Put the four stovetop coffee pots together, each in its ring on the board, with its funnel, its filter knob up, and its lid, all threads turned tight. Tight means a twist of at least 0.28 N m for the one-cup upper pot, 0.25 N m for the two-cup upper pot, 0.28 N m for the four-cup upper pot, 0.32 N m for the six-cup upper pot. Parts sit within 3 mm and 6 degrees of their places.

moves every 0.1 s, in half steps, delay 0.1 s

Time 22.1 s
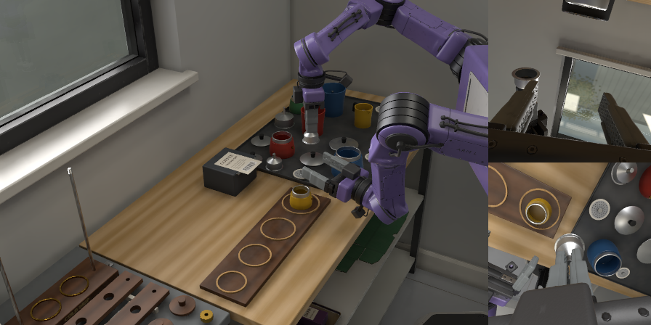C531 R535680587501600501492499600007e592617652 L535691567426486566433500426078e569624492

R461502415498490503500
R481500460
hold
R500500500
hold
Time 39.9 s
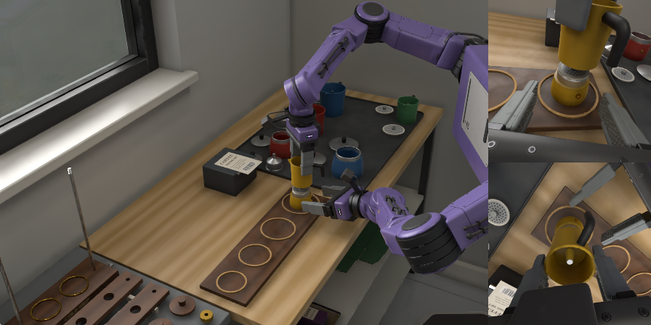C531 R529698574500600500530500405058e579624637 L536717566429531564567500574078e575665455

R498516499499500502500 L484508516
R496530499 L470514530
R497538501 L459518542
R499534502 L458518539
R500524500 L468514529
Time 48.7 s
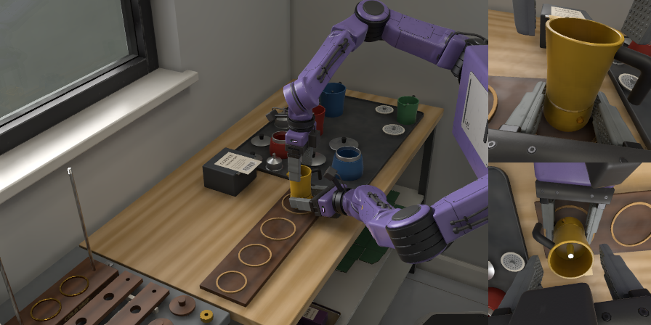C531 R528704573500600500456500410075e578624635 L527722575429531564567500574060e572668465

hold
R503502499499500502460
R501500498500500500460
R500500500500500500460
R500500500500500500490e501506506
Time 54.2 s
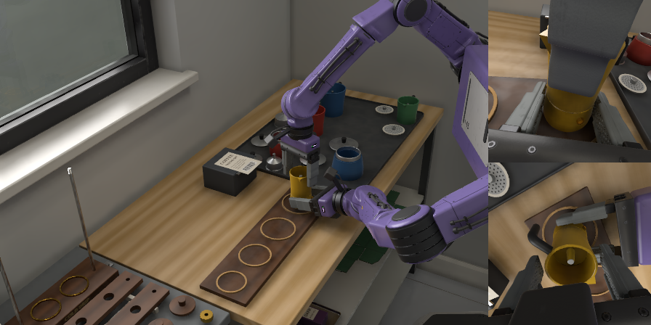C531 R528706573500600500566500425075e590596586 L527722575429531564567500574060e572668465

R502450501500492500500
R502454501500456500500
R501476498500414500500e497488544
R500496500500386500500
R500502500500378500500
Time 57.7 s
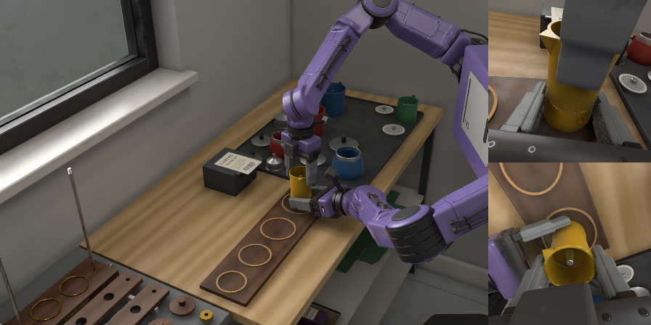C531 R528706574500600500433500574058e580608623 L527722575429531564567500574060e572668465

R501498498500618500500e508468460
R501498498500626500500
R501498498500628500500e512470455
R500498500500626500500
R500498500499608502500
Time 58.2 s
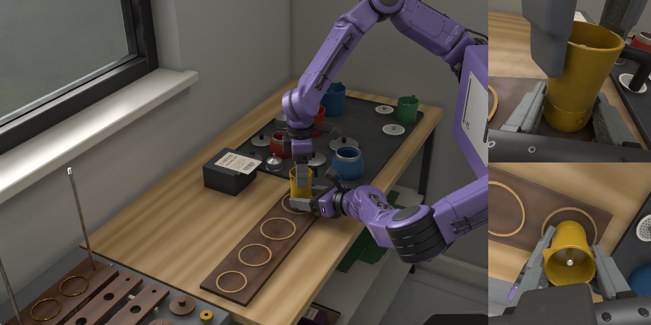C531 R528706573501600500511500599058e582602615 L527721575429531564567500574060e572668465

R500498500501588503500
R500498500501576503500e508486471
R500500500500572500500
R500500500499572502500
R500498500499566502500
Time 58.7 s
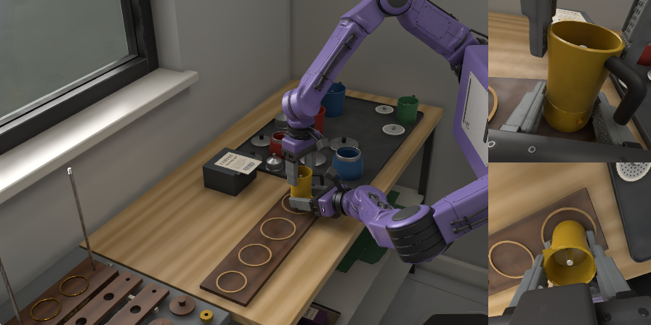C531 R528706573501600500579499561058e584598605 L527721575429531564567500574060e572668465

R500498500501546503500
hold
hold
hold
R497498501499504502516 L501498498501496498512
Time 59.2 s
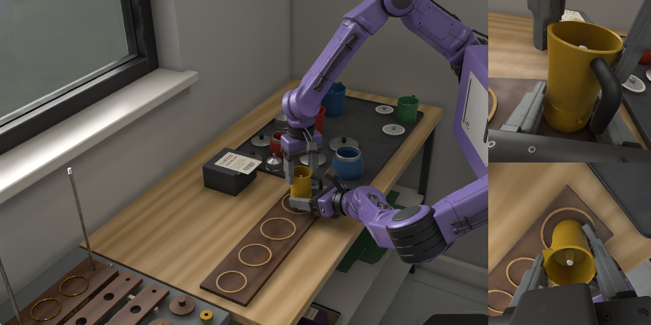C531 R528706573500600500592500540058e585597602 L527721575430531565568500573060e572668464

hold
R501498498500502500500 L501498498500498500500
L500500500
R500496500
R497474505
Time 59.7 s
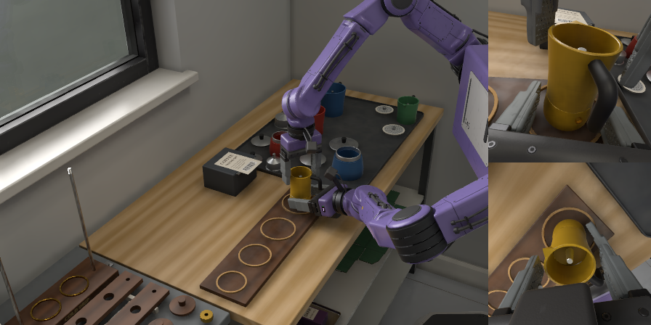C531 R528706573500600500592500538074e585597602 L527721575430531564567500574072e572667464

R493450514502498501500 L500498500
R482446541503494502500 L500488500
R466462571503490502500 L500476500
R450486601506488502500e490514556 L500468500
R437504619506486502461 L499468502
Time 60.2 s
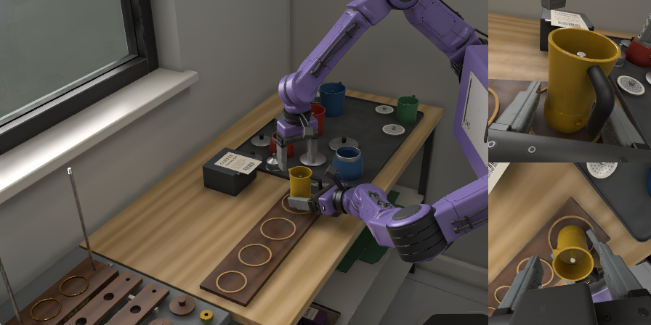C531 R524697582499600501591500542074e587594609 L527718575429531564567500574072e572665464

R434516627508486503500 L499478502
R433520629508484506500
R436522628508484506500
R434522627508484506500 L500500500500500500460
R435528625508486506500e476564549 L500500500500500500460
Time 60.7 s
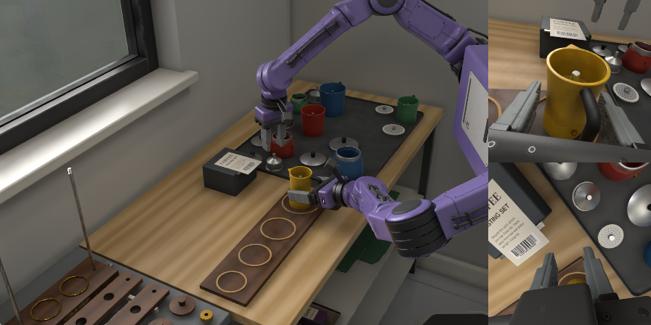C531 R510700609496600506586500552035e583602619 L527715575429531564567500574072e571663463

R437536619508486506500 L500500500500500500460
R448560600507488505500 L500500500500500500490
R462576573505490503500 L500500500500500500490
R480562540 L500500500500500500490
hold
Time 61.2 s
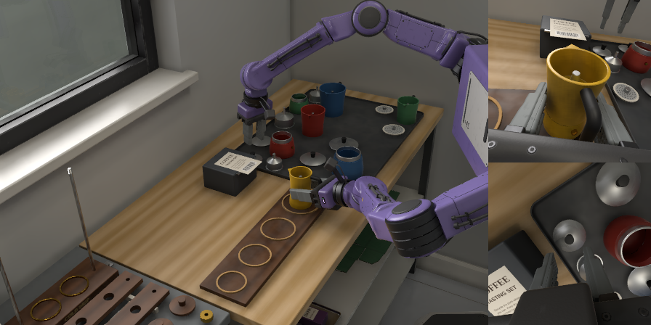C531 R497713635493599511579499561035e576623628 L527715575429531564567500574054e571663463

hold
hold
hold
hold
hold
hold
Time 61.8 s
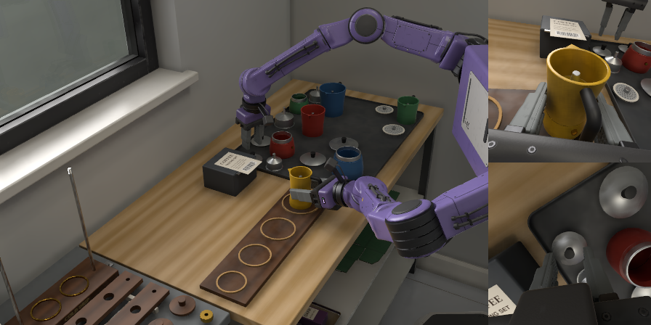C531 R496715636492599511579500561035e576623627 L527715575429531564567500574054e571663463

R498500499
hold
R498500499
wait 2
R500514500
R500528500
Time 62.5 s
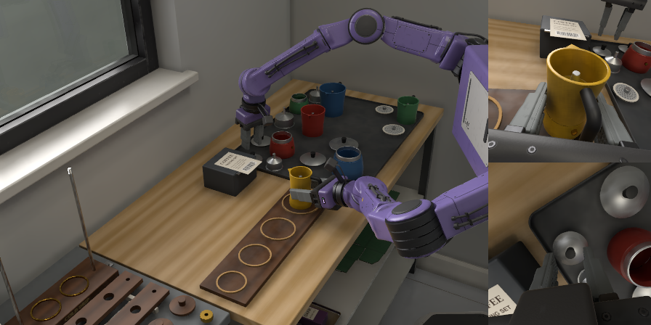C531 R496715636492599511579500561035e575623627 L527715575429531564567500574054e571663463

R500540500
R498538499
R500528500
R500516500
R500506500
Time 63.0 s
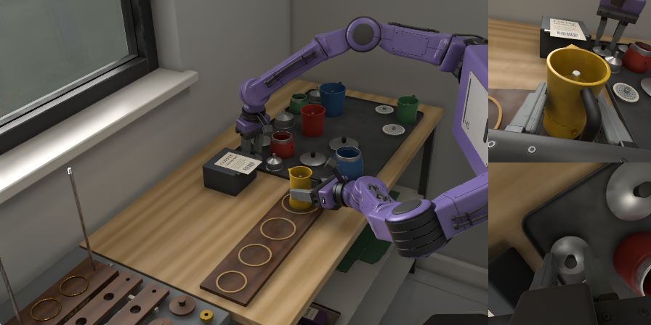C531 R496723636492599511579500561035e574628626 L527715575429531564567500574054e571663463

R500502500499500502464
hold
R500500500
hold
R500496500
R501480498
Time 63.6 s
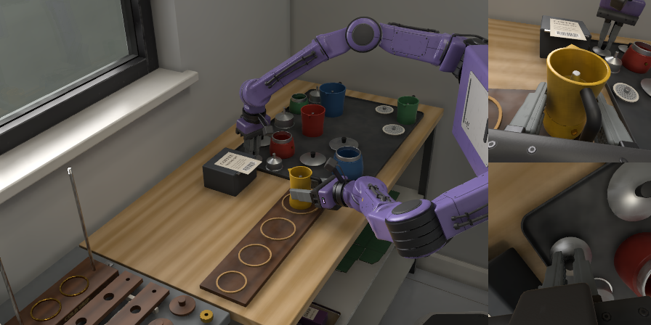C531 R496723636491599511579500561014e574629627 L527715575429531564567500574054e571663463

R503458495
R510430482500498500500
R518412466501494498500
R529402440501490498500e532412493
R541406419501486498500
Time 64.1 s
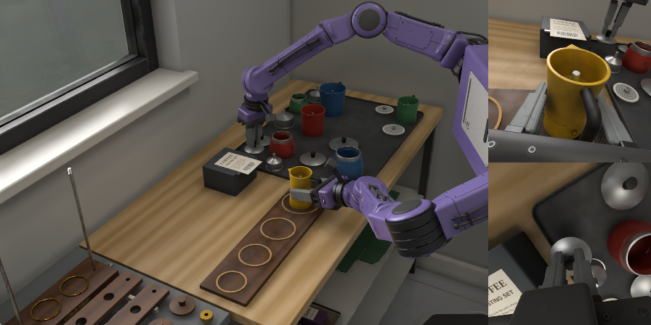C531 R499708630491599511577500563014e578615626 L527715575429531564567500574054e571663463

R553424398498482499500
R561444384499480497500
R566460373499480497500
R568468370501480498500e532442454
R569474368498478499500
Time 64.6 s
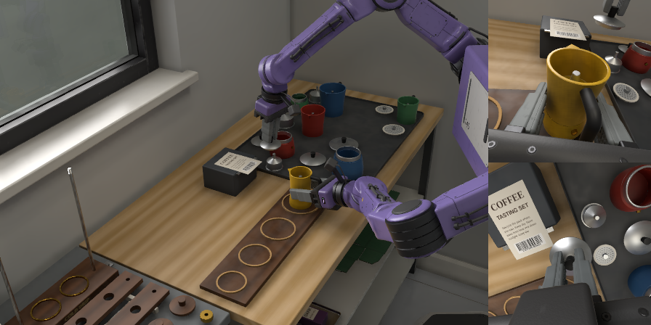C531 R510695606489599510568500573014e585599620 L527715575429531564567500574054e571663463

R569478368498478499500
R568486367498478499500
R565494375501480498500e519476445 L500500500
R546500413499486497500e511488464
Re505496486
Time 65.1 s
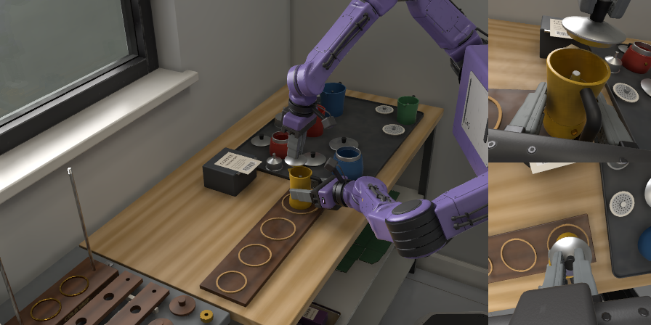C531 R527691575488599508554499584014e592589606 L527715575429531564567500574054e571663463

R504500491498498499500
hold
R500500500
R501504498
R500516500
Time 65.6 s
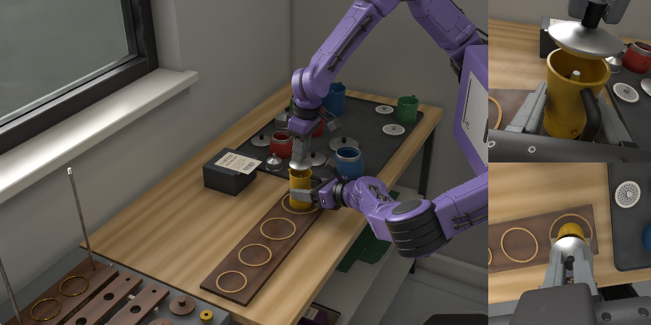C531 R527691574489599507554500584014e593589606 L527715575429531564567500574054e571663463

R500530500
R500530500
R500524500
R500514500
R500508500
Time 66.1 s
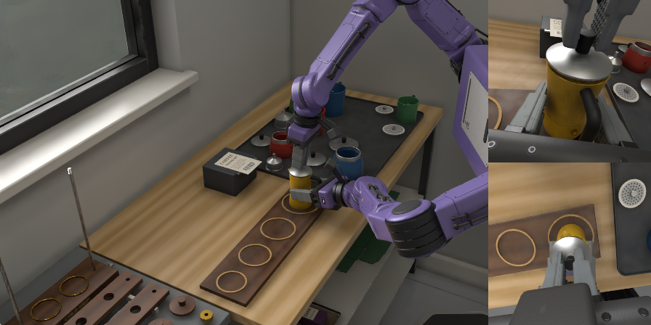C531 R527697574489599508554500584014e591591604 L527715575429531564567500574054e571663463

R500502500
R500500500500500500521
hold
hold
hold
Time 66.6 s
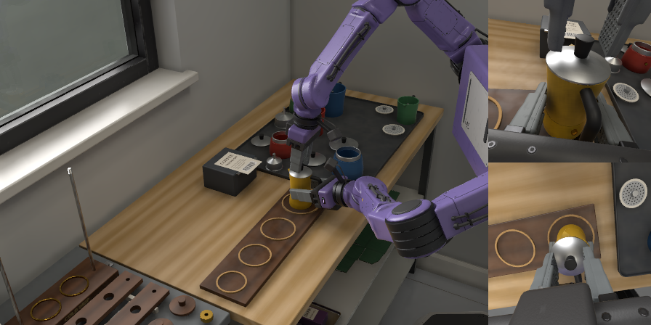C531 R527697574489599508554500584035e590591604 L527715575429531564567500574054e571663463

R502496501
R501480506
R501462516
R503460548e524480543
R506470582500500500534e526482564
R508484615e528486580 L497490498500498500500
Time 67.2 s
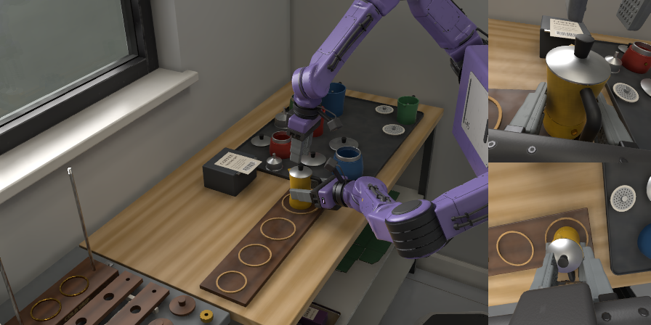C531 R528691582488599507553500584046e594588611 L527715575429531564567500574054e571663463

R510494633e531490585 L492480490500496500500
R510498643e532496588 L478474468500492500500
R512500644e535502587 L467480443500486500500
R513500647e537508584 L451488420502478501500
R513502647e538514582 L441492406502474501500
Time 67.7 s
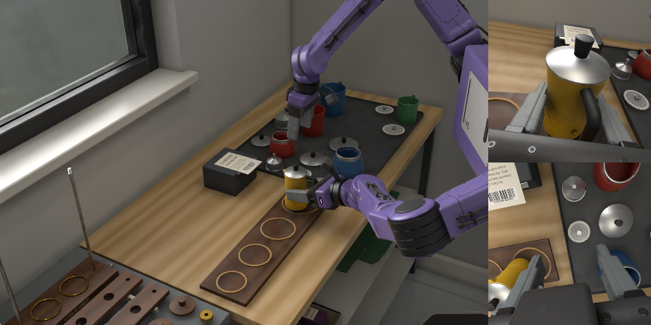C531 R530690614488599507553501585069e602587631 L521711566424531557560500580054e572660458

R511502646e539518578 L437494398500472500500
R511502646e537524574 L437496398499472502500
R511506646e536528571 L438498396499472502500
R511510646e532534566 L438496396500472500500
R510514648e528540561 L438496396500472500500
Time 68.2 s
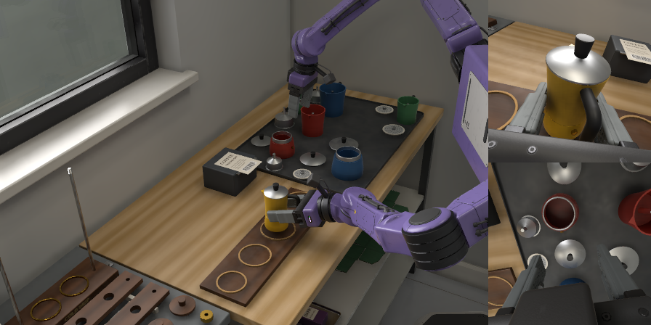C531 R532691645488599507553501585069e609592646 L508711544414531541543500590054e575658449

R511518646e523544558 L438496396500472500500
R511522646e520550555 L438496396501472503500
R512528644e514554551 L438494396502472501500
R512532644e508560545 L439496395500472500500
R510536643e500564539 L441496396500472500500
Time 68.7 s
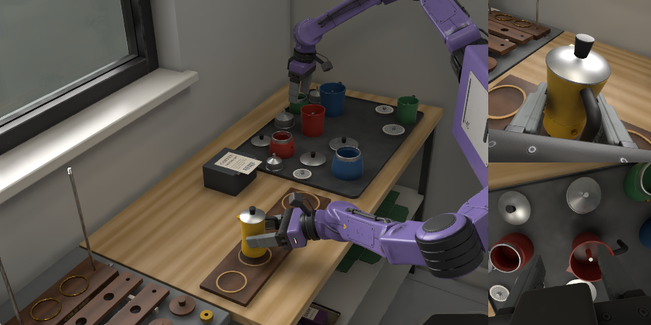C531 R535697682488599507553501585069e615606662 L492710518407531519520500598054e580656441

R509540642e492570533 L441496396499472502500
R510544641 L443496403499474502500
R510548641 L463496433500482500500
R509546631 L484498470500492500500
R506532589
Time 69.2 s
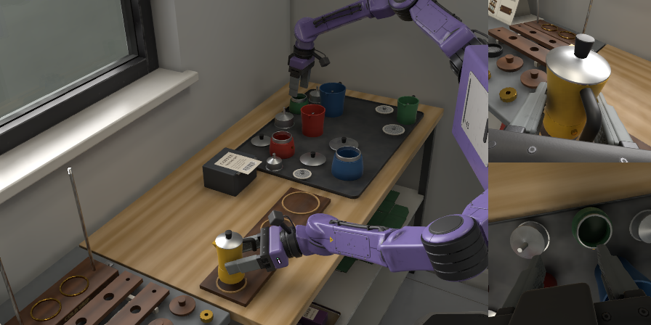C531 R537706711489599507553500585069e612620668 L481710500405531504504500600054e581655439

hold
hold
R498496499
hold
hold
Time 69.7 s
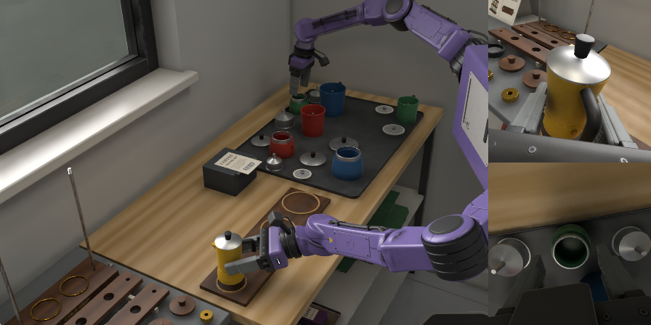C531 R538709719488599507553500584069e608627668 L481710499405531503504500600054e581655439

hold
R499500502
R497498501
hold
hold
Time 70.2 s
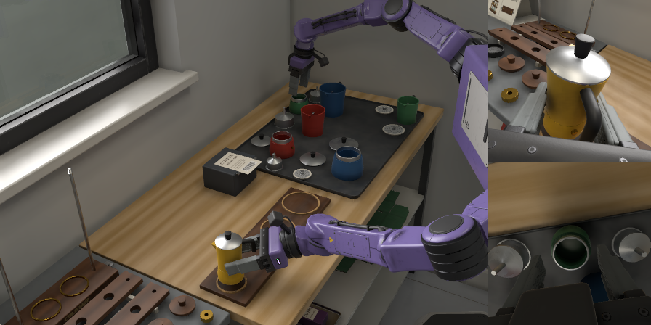C531 R538709719488599508553500584069e608628668 L481710499405531503504500600054e581655439

hold
R502514501 L500508500
R502528501 L501520498
R502538501 L501522498
R500536500 L500516500
R502526501 L500510500
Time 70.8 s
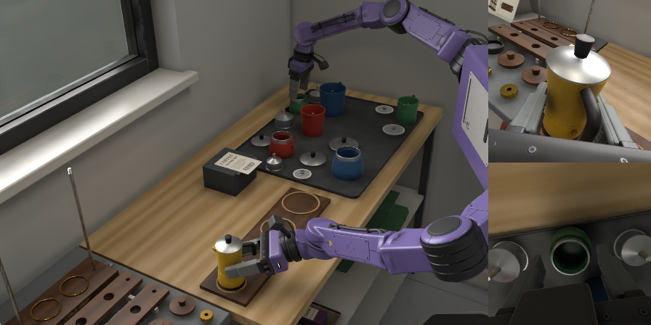C531 R538714719488599508553500584069e607630667 L481713499405531503504500600054e581656440

R502514501 L503508499
R502506501 L503504499
hold
L500500500
R500500500500500500460 L500500500500500500524
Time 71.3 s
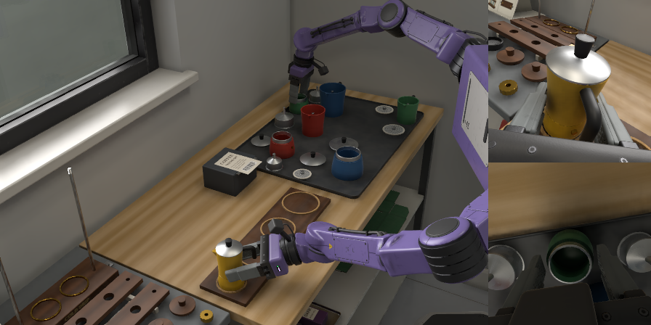C531 R538717719488599508553500584069e606632667 L481715499405531503504500600054e580657441

R500500500500500500460
R500500500500500500460
R500500500500500500490
R501496498500500500490 L507498500
R501482496500500500490 L546484500494502501500
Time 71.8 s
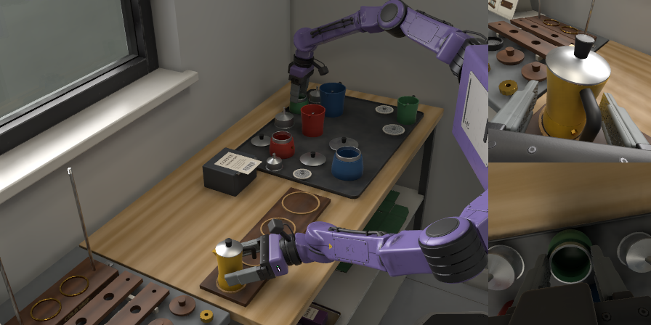C531 R538717720488599508553500584054e606632667 L481715499405531503504500600078e580657441

R500464490 L587470501488508504510
R499438470 L600462511465520508500
R498420447e538440505 L587462521444532515500
R495408426 L568466532422542521500
R492408409 L557470537409546527500
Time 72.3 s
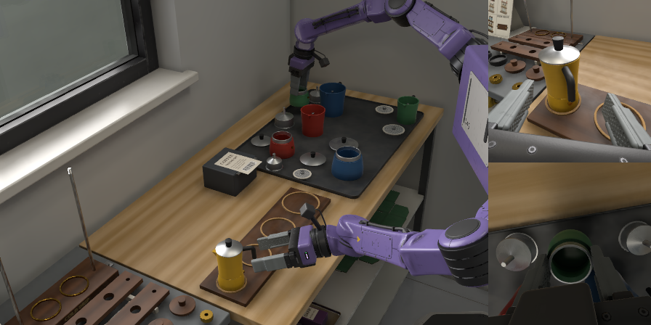C531 R537704711488599508554500584054e612621668 L500707503404526512520533592088e586651432

R492420392 L552468541402546532500e506476492
R494440379 L552468541402546537500
R493466369e512440472 L552468541401542541500
R492486361e500450468 L552470541403540545500
R491498358e491454464 L554470542404538548500
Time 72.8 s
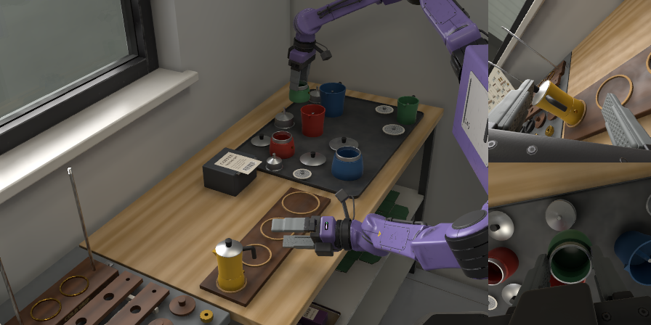C531 R536692687488599508554499584054e617607664 L511701511405514529525589538088e587646430

R490500357e481454458 L552468541405534553500
R491502355e473456452 L552468541407532557500
R491506355e466462447 L554468542409528561500
R490514357e461468444 L555468540410526564500
R490520357e454474439 L555470540412524568500
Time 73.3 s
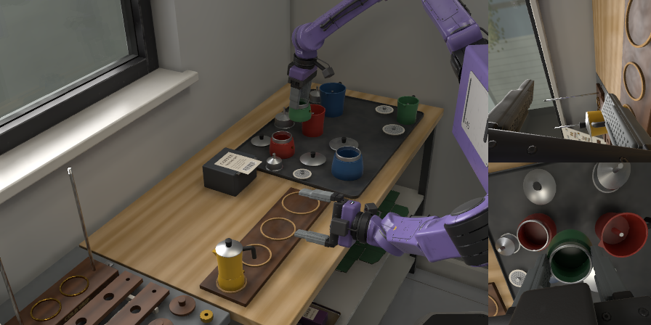C531 R533693654488599508554499584054e613596654 L524693521412502547482591463088e586640431

R490526357 L555468540414520572500
R491526358 L555468540416518576500
R491528358 L555468540418514580500e494496508
R491528358 L552472538427512578500
R491530358e448504418 L536480525451508554500
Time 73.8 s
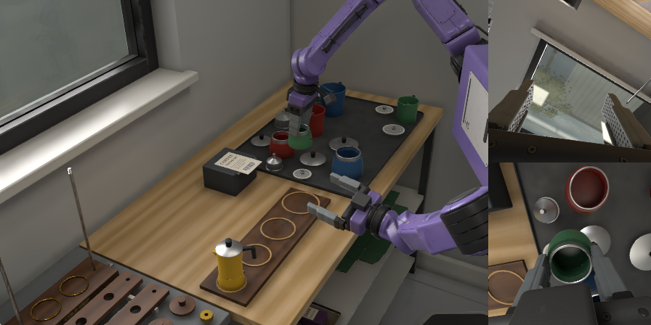C531 R531699622489599508554499584054e601591637 L537686530423489563437523426088e585637433

R490530357e449508416 L516490511477504526500
R491530358e452514411
R490530357e457520407
R491532358e461526405
R493532366e467530411
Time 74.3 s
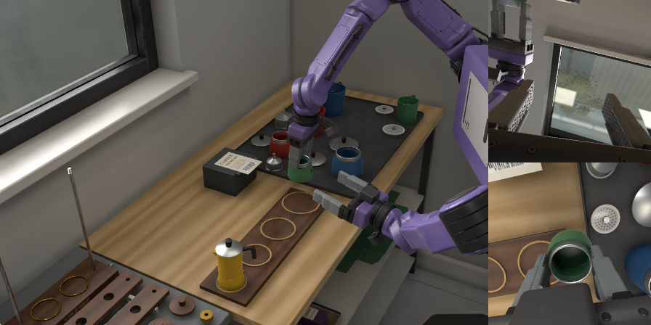C531 R528706589489599508554499584054e589593616 L540684533427486566433500426088e585636433

R496522407
hold
R500502490
hold
hold
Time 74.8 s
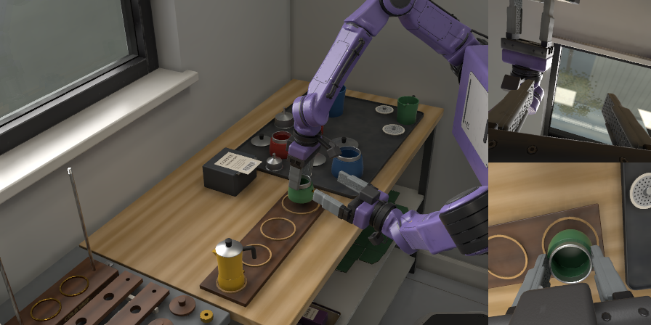C531 R527709574488599508554500584054e585597604 L540684533427486567433500426088e585636433

hold
hold
R501498498
hold
hold
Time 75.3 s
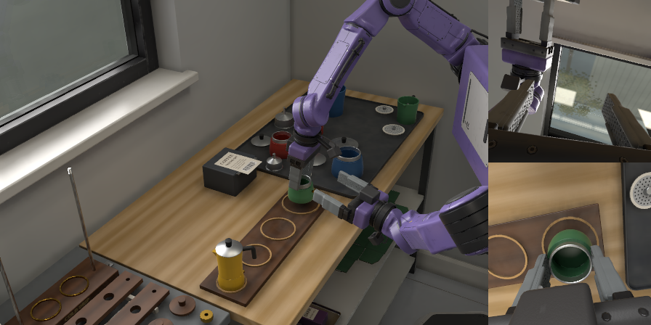C531 R527710574489599508554500584054e585598604 L540684533427486567433500426088e585636433

hold
R501514498
R501528498
R500532500
R500522500
R500512500
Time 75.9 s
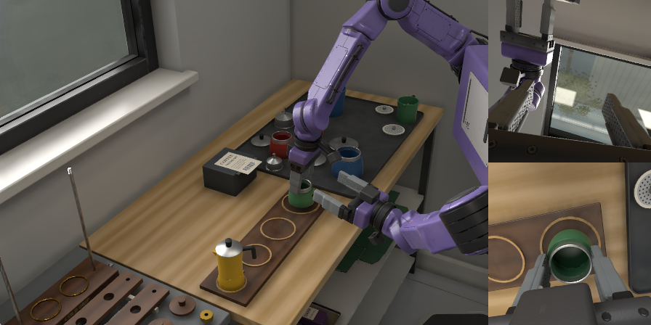C531 R527714574489599508554500584054e583600602 L540684533427486566433500426088e585636433

R502506501
R500502500
R500502500500500500515
hold
hold
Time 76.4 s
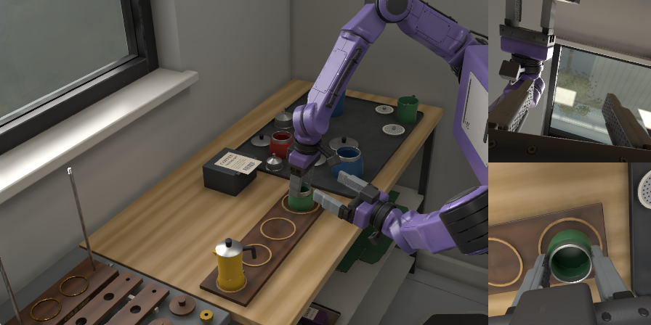C531 R527715574489599508554500584069e583601602 L540684533427486566433500426088e585636433

hold
R502496501
R501478503
R499460509
R490456532498500499500
R483464559496500495500
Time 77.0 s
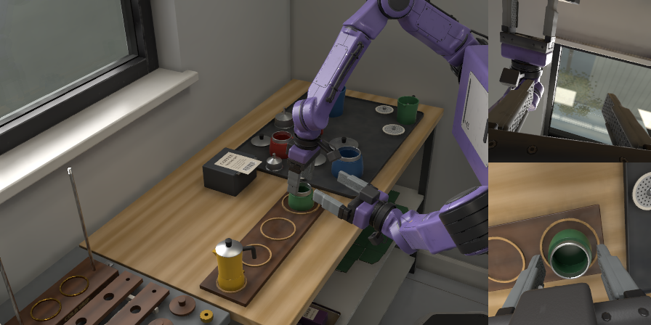C531 R527711575488599508553500585069e584599603 L540684533427486567433500426088e585636433

R474476591495500494500e502506582
R467486611496500492460e500516592
R466494623496500492500e500526592
R466496623496500492500e500532585
R466502623496500492500
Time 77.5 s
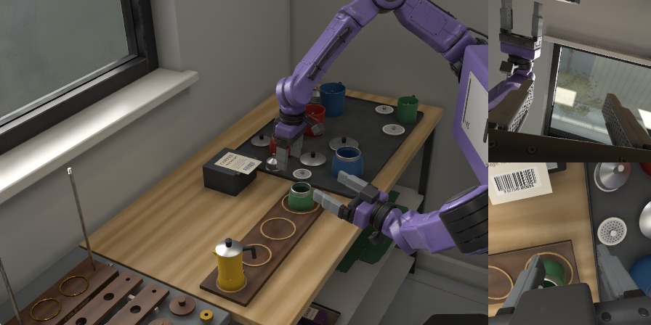C531 R521706598494600504553500585069e585600621 L540684533427486567433500426088e585636433

R465510621496500492500
R468524614496500492500
R472532597497500493500
R484526562
R493512527
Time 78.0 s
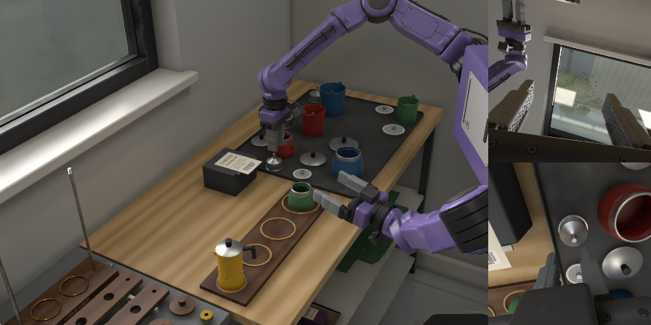C531 R513711624500600500553500585029e584610635 L540684533427486567433500426088e585636433

hold
hold
hold
R498516499
R497530501
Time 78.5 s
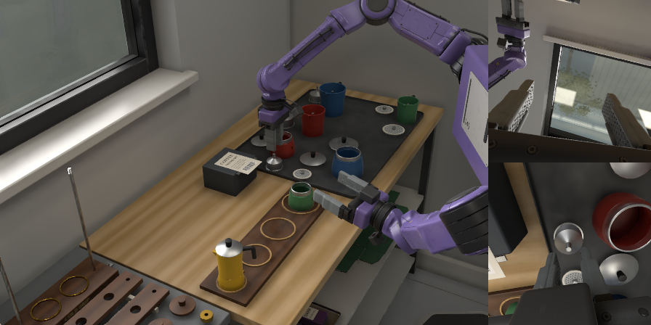C531 R513712625500600500553500585029e584612636 L540684533427486567433500426088e585636433

R498540499e489526502
R498538499
R500530500
R500518500
hold
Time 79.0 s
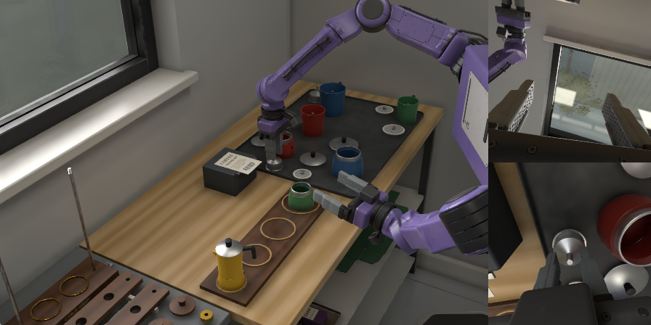C531 R513720625500600500553500585029e581617636 L540684533427486567433500426088e585636433

R500502500
hold
R500500500500500500471
hold
hold
hold
